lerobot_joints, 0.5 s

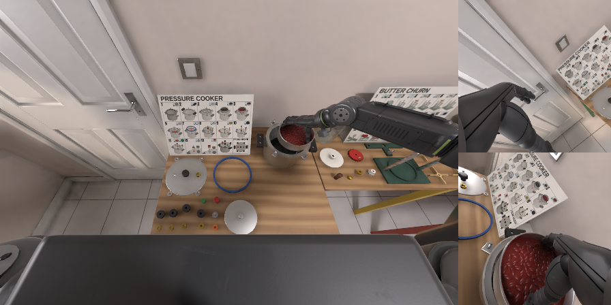R joints 80 68 -98 103 86 -42 -5, 507 -276 202, -8 -4 -100, 77 63 -9, 81, tips 2 -6 101, 18 110 90, 4 111 90, -10 111 87, -26 105 70. L joints 55 132 -30 118 124 -68 4, 305 442 543, 0 0 -100, -100 0 0, 81, tips 13 11 103, 20 -89 104, 5 -90 105, -9 -33 56, -18 -32 50. Torso joints 889. Base. Head 0 58. Camera 122 0 695, 53 0 -85, 0 -100 0
{"right_j1.pos": 80.1, "right_j2.pos": 67.6, "right_j3.pos": -98.0, "right_j4.pos": 102.7, "right_j5.pos": 86.3, "right_j6.pos": -42.2, "right_j7.pos": -4.6, "right_grip.pos": 100, "right_thumb_x.pos": 2.0, "right_thumb_y.pos": -6.4, "right_thumb_z.pos": 101.2, "right_index_x.pos": 17.6, "right_index_y.pos": 110.1, "right_index_z.pos": 90.1, "right_middle_x.pos": 3.7, "right_middle_y.pos": 111.1, "right_middle_z.pos": 90.0, "right_ring_x.pos": -10.0, "right_ring_y.pos": 110.6, "right_ring_z.pos": 87.5, "right_little_x.pos": -25.9, "right_little_y.pos": 104.9, "right_little_z.pos": 70.2, "left_j1.pos": 55.0, "left_j2.pos": 131.5, "left_j3.pos": -30.1, "left_j4.pos": 118.4, "left_j5.pos": 123.6, "left_j6.pos": -67.7, "left_j7.pos": 4.0, "left_grip.pos": 100, "left_thumb_x.pos": 12.7, "left_thumb_y.pos": 10.6, "left_thumb_z.pos": 103.2, "left_index_x.pos": 19.9, "left_index_y.pos": -88.9, "left_index_z.pos": 104.3, "left_middle_x.pos": 5.3, "left_middle_y.pos": -89.6, "left_middle_z.pos": 105.2, "left_ring_x.pos": -8.7, "left_ring_y.pos": -33.3, "left_ring_z.pos": 55.7, "left_little_x.pos": -18.4, "left_little_y.pos": -32.4, "left_little_z.pos": 50.5, "t1.pos": 889.2, "forward.pos": 0.0, "left.pos": 0.0, "turn_left.pos": 0.0, "pan.pos": -0.1, "tilt.pos": 58.0}

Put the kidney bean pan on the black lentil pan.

{"right_j1.pos": 77.2, "right_j2.pos": 62.2, "right_j3.pos": -98.1, "right_j4.pos": 96.1, "right_j5.pos": 84.9, "right_j6.pos": -38.8, "right_j7.pos": -4.3, "right_grip.pos": 100, "right_thumb_x.pos": 13.8, "right_thumb_y.pos": -49.8, "right_thumb_z.pos": 64.4, "right_index_x.pos": 22.4, "right_index_y.pos": 116.3, "right_index_z.pos": 84.9, "right_middle_x.pos": -0.7, "right_middle_y.pos": 125.2, "right_middle_z.pos": 81.1, "right_ring_x.pos": -14.3, "right_ring_y.pos": 130.5, "right_ring_z.pos": 65.4, "right_little_x.pos": -26.1, "right_little_y.pos": 105.6, "right_little_z.pos": 69.0, "left_j1.pos": 55.3, "left_j2.pos": 131.6, "left_j3.pos": -30.3, "left_j4.pos": 118.5, "left_j5.pos": 123.7, "left_j6.pos": -67.8, "left_j7.pos": 3.8, "left_grip.pos": 100, "left_thumb_x.pos": 12.7, "left_thumb_y.pos": 10.4, "left_thumb_z.pos": 103.3, "left_index_x.pos": 19.9, "left_index_y.pos": -89.0, "left_index_z.pos": 104.3, "left_middle_x.pos": 5.4, "left_middle_y.pos": -89.6, "left_middle_z.pos": 105.2, "left_ring_x.pos": -8.7, "left_ring_y.pos": -33.4, "left_ring_z.pos": 56.2, "left_little_x.pos": -18.1, "left_little_y.pos": -32.3, "left_little_z.pos": 50.6, "t1.pos": 889.4, "forward.pos": 0.1, "left.pos": -0.1, "turn_left.pos": 0.0, "pan.pos": -0.1, "tilt.pos": 58.0}
